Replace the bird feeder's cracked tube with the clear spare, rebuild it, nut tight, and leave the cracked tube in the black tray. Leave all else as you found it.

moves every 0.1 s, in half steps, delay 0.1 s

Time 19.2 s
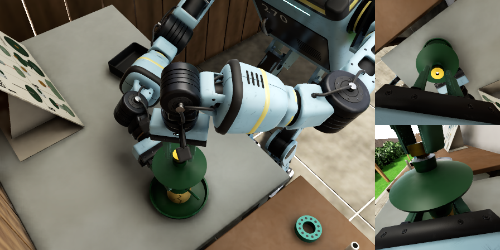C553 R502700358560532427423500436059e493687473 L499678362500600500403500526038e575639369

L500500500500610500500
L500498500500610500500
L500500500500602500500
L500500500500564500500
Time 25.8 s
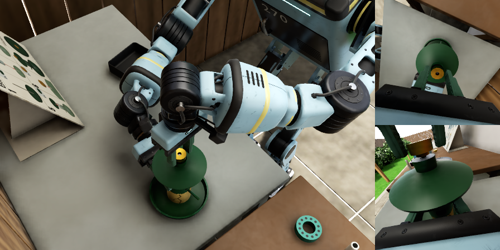C553 R502700358560532427423500436059e493687473 L499678362500600499421500438038e575639369

L500500500500610500500
L500500500500610500500e502490499
L498500501500608500500
L500500500500610500500
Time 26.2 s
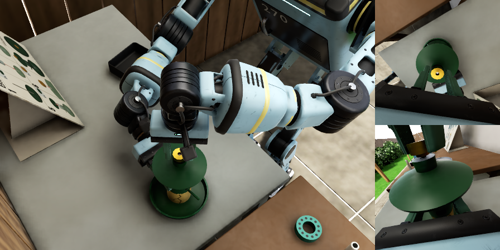C553 R502700358560532427423500436059e493687473 L499678362500600499401501515038e575639369

L500500500500610500500
L500500500500610500500
L500500500500602500500
L500500500500564500500
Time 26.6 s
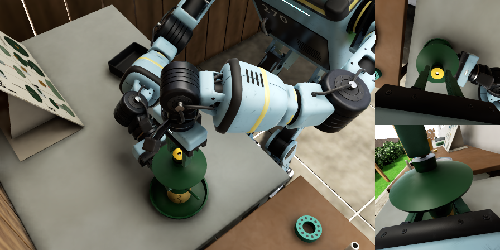C553 R502700358560532427423500436059e493688473 L499678362500600499444501583038e575639369

L500500500500522500500
L500500500500504500500
L500500500500500500462
hold
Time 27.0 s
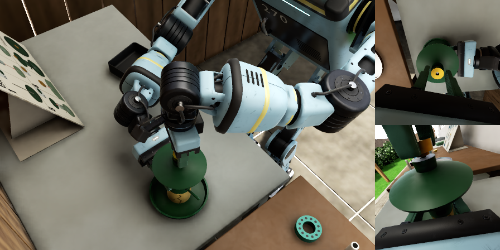C553 R502700358560532427423500436059e493688473 L499678362500600499470501596038e575639369

hold
hold
L500500500500492500500e504492499
L500500500500454500500
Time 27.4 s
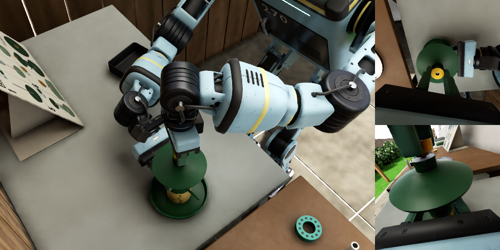C553 R502700358560532427423500436059e493688473 L499678362500600499470501595029e575639369

L500500500500414500500
L500500500500394500500
L500500500500390500500
L500500500500390500500e500500500
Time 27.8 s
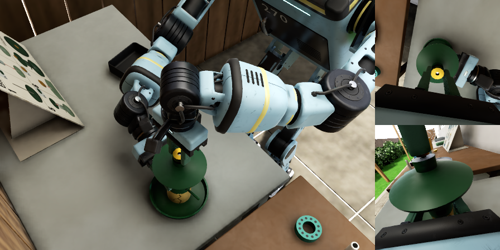C553 R502700358560532427423500436059e493687473 L499678362500600499426501567029e575639369

L500500500500392500500
L500500500500390500500
L500500500498390501500
L500500500498390501500e499498498
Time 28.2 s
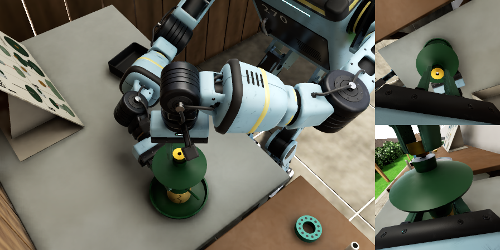C553 R502700358560532427423500436059e493688473 L499678362501600499400501491029e575639369

L500500500500390500500
L500500500501390502500
L500500500500390500500
L500500500500390500500e500498500
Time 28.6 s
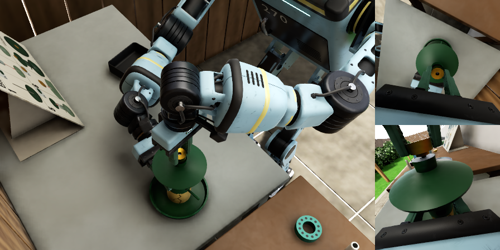C553 R502700358560532427423500436059e493688473 L499678362500600499439500421029e575640369

L500500500498390501500
L499500498500390500500
L499500498500390500500
L499500498498390501500
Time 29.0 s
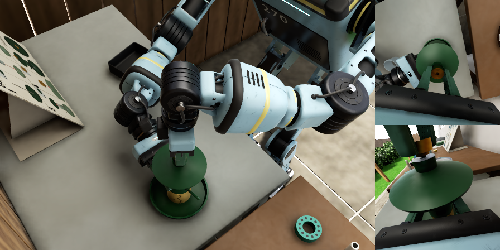C553 R502700358560532427423500437059e493688473 L499678362501600500517499401028e574640370

L500500500498390501500e499500498
L499500498500390500500
L499500498500390500500
L499500498498390501500
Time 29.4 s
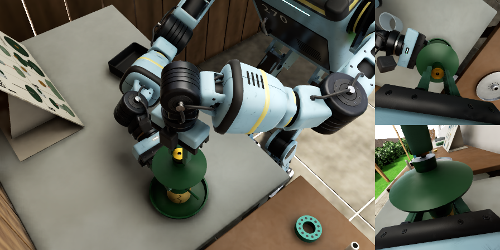C553 R502700358560532427423500437059e493688473 L499678362500600500584500445028e574641370

L501500497498390501500e499502498
L501500497500390500500
L501500497500390500500
L502500499499390498500e498500501
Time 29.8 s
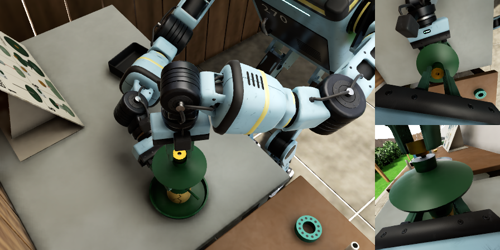C553 R502700358560532427423500437059e493688473 L499678362500600500597500524028e574642370

L502502499499390498500
L502502499500390500500
L502502499500398500510
L502500499500434500500
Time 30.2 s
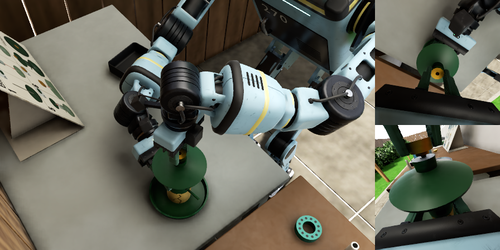C553 R502700358560532427423500436059e493687473 L499678362500600500549500587028e574643370

L500500500500476500500
hold
L500500500500500500500
hold
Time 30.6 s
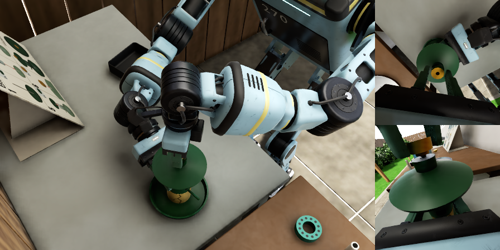C553 R502700358560532427423500436059e493688473 L499678362500600500521500598038e573644370

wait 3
L500500500500546500500
L500500500500592500500e499490498
L500500500500608500500
L500500500500610500500
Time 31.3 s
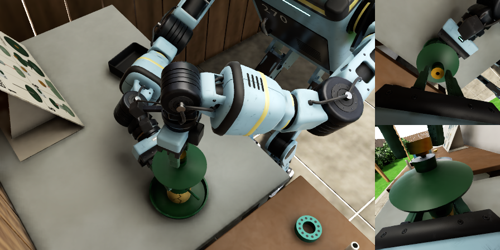C553 R502700358560532427423500436059e493688473 L499678362500600500552500586038e574643370

L500500500500610500500
L500500500500610500500e503490498
L500500500500610500500
L500498500500610500500
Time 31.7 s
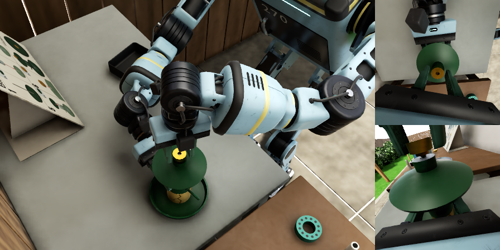C553 R502700358560532427423500436059e493688473 L499678362500600499598500521038e574642370

L498500501500610500500
L498500501500610500500
L500500500500610500500e502494499
L500500500500610500500
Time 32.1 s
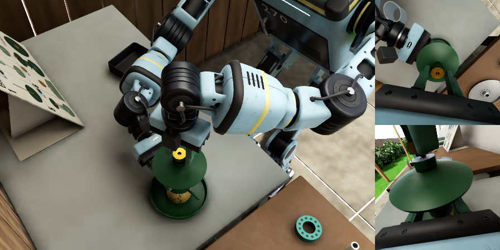C553 R502700358560532427423500436059e493688473 L499678362500600499582500442038e574642370

L500498500500610500500
L501500502499612498500e502492499
L500500500499612498500
L500500500500610500500
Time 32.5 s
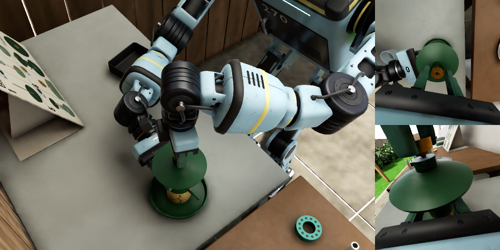C553 R502700358560532427423500436059e493687473 L499678362500600499513499401038e575640369

L500500500500610500500
L500500500500610500500
L500500500500610500500e502494499
L500500500500610500500
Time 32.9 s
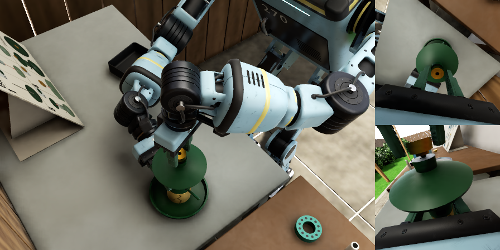C553 R502700358560532427423500436059e493688473 L499678362500600499436499424038e575640369

L500498500500608500500
L500500500500608500500
L500502500500610500500e502494499
L500500500500610500500
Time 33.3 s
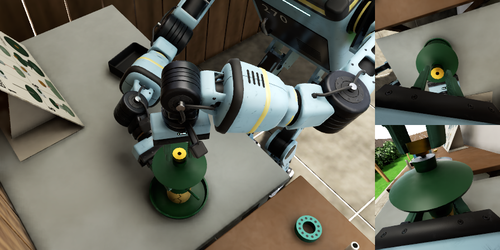C553 R502700358560532427423500436059e493687473 L499678362500600499400500495038e575639369

L500498500500610500500
L500500500500610500500
L500502500500610500500e502494499
L500500500500602500500
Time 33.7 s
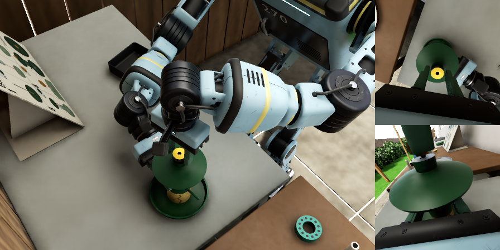C553 R502700358560532427423500436059e493688473 L499678362500600500428500570038e575639369

L500498500500564500500
L500498500500524500500
hold
L500500500500498500462
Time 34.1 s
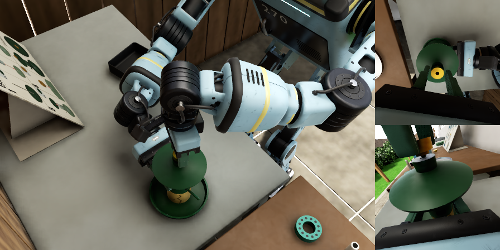C553 R502700358560532427423500436059e493688473 L499678362500600499471501596038e575638369

hold
hold
hold
L500500500500494500500
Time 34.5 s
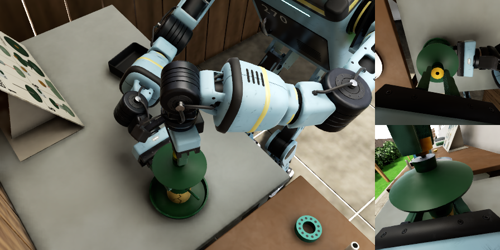C553 R502700358560532427423500436059e493688473 L499678362500600499470501595029e575638369

L500500500500456500500
L500500500500416500500
L500500500500398500500
L500500500500394500500e500500500
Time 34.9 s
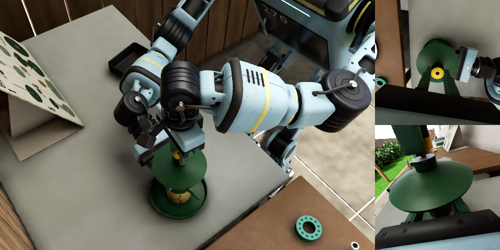C553 R502700358560532427423500436059e493688473 L499678362500600500442501581028e575638369

L500500500500396500500
L500500500500394500500
L500500500500394500500e497500499
L500500500500394500500
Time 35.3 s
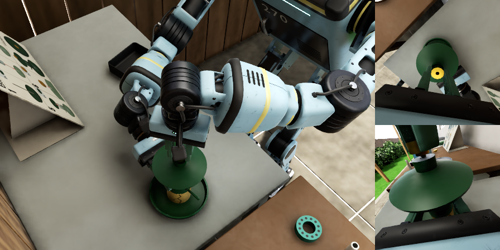C553 R502700358560532427423500436059e493687473 L499678362500600500401500516028e575639369

L500500500500394500500
L500500500500394500500
L500502500500394500500e497496499
L500502500500394500500
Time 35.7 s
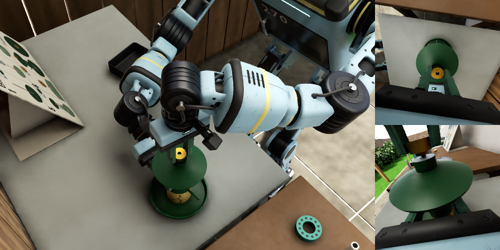C553 R502700358560532427423500436059e493688473 L499677362500600499420500441028e575640369

L500502500500394500500
L500502500500394500500
L500502500500394500500
L500502500500394500500
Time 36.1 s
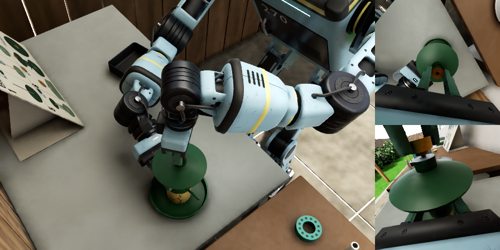C553 R502700358560532427423500436059e493688473 L499677362500600499486499401028e575640369

L500502500500394500500e500500500
L500502500500394500500
L500502500500394500500
L500502500500394500500
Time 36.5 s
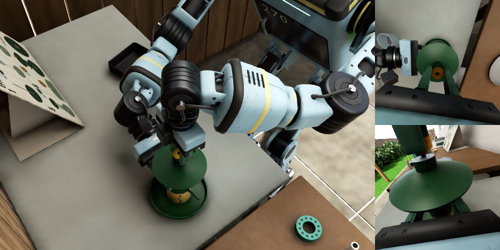C553 R502700358560532427423500436059e493687473 L499677362500600499561499420028e574640369

L500502500500394500500e496502501
L500502500500396500500
L500502500500394500500
L500502500500394500500
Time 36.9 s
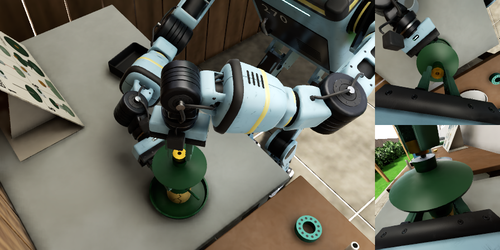C553 R502700358560532427423500437059e493688473 L499677362500600499599500487028e574641370

L500502500500394500500e500502500
L502502499500394500500
L502502499500394500500
L500502500500402500500
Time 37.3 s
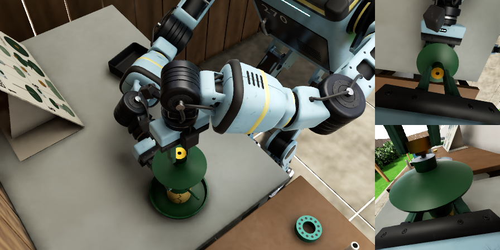C553 R502700358560532427423500437059e493688473 L499677362500600499579500562028e574642370

L500498500500438500500
L500494500
L500492500
L500494500500500500500
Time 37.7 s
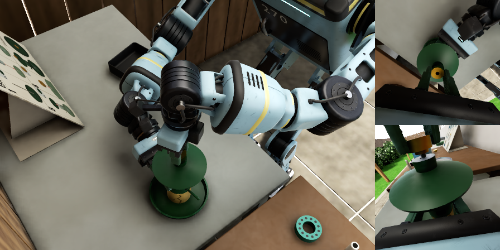C553 R502700358560532427423500436059e493688473 L499677362500600499542500591028e573643370

L500496500
hold
hold
hold
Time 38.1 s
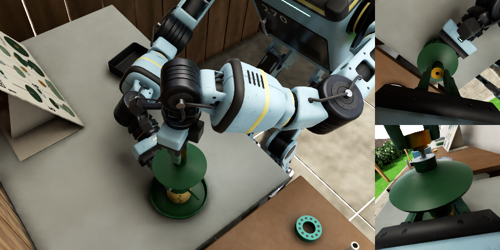C553 R502700358560532427423500436059e493688473 L499676362500600499542500591028e573643370

L502490499
L502480499500502500500
L507474503500510500500e508482497
L515476507500524500500e516476489
L526484513500552500500e537468477
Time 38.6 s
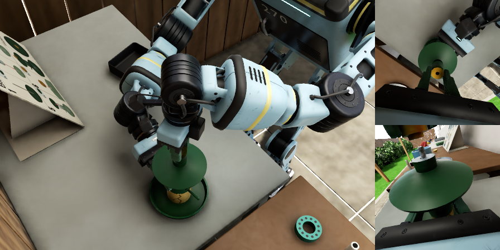C553 R502700358560532427423500436059e493688473 L500673362500600499545500589028e573640370

L535494522500580500500e550468470
L541498525500594500500e554480470
L544500528502598499500e549482473
L545500527502598499500e549486476
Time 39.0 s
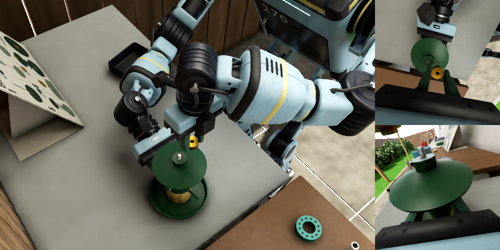C553 R502700358560532427423500436059e493687473 L507671366500600498584501555028e582635364

L545500527502596499500e541496479
L544498528502596499500e539502483
L544500528500598500500e539490485
L543500526500598500500e540486487
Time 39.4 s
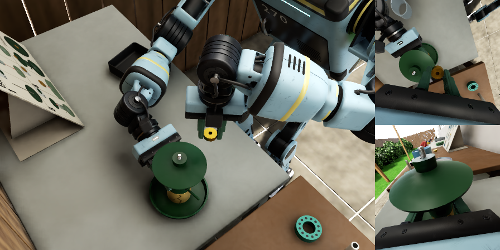C553 R502700358560532427423500436059e493688473 L517671372500600499599500484028e592633359

L541500525500596500500
L536504521501596497500
L529508517499598498500
L518524512499598498500e513516494
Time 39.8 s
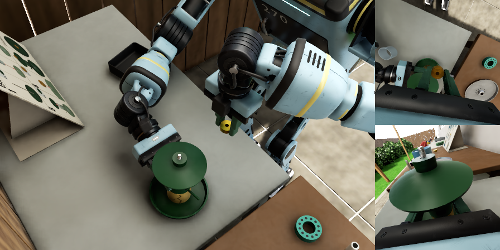C553 R502700358560532427423500436059e493688473 L526671377500600499563500422028e599633356

L513536508500598500500e513522494
L511544505502596499500e513526494
L512550506500596500500e511526495
L510550508500598500500
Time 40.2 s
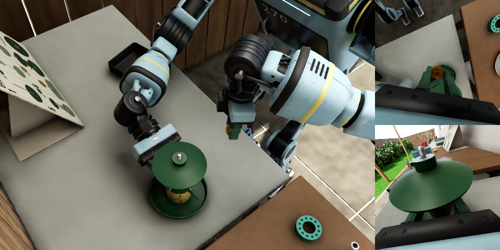C553 R502700358560532427423500436059e493687473 L530678379500600500495500400028e602637355

L512550506500598500500
R500494500 L512550506500596500500
R500488500 L512550506499596498500e512522496
R500472500 L512550506499598498500e512520496
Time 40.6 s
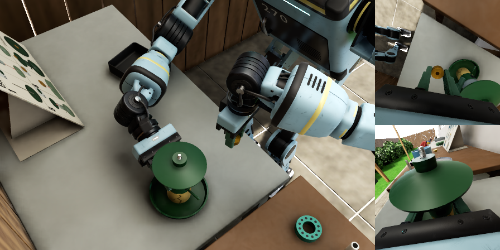C553 R502700358560532427423500437059e493687473 L532689381500600500430500429028e605644354

R500458500 L512550506500598500500e510522498
R499436498 L512552506500594500500e513526498
R499420498 L509558506500588500500e512528499
R500412500 L505572504500562500500
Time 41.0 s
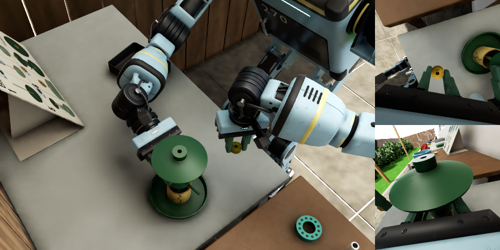C553 R502691358560532427423500437059e491685473 L535700382500600500400500494028e607649353

R500410500499500498500 L504584502500534500500
R499406498 L500574500500514500500
R500408500 L500558500
R500422500 L500536500
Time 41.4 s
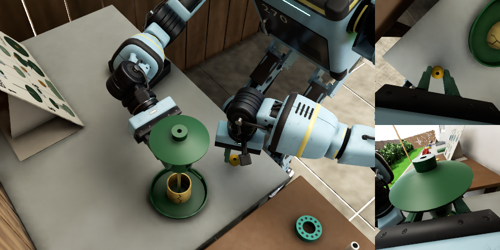C553 R502672358560532427423500437059e487677471 L536717382501600500403500525028e608657354

R498442501 L500520500
R488466508 L500508500
R473486521 L500506500500500500522
R451498539 L500504500500502500500
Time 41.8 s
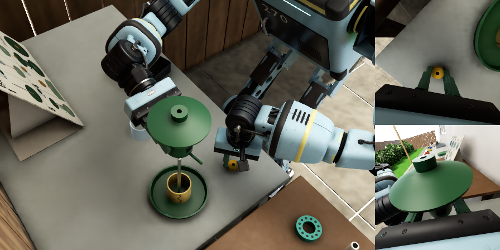C553 R501659359560532426423500437059e484670470 L536721382500600500403500525028e608659354

R434502553e470516538
R427500563
R425500564
R421498565
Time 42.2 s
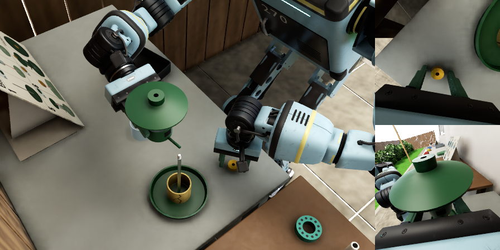C553 R489659370560531426422500437059e478673478 L536722383500600500403500526050e608660354

R421500565
R422500563
R422500563
R421500562
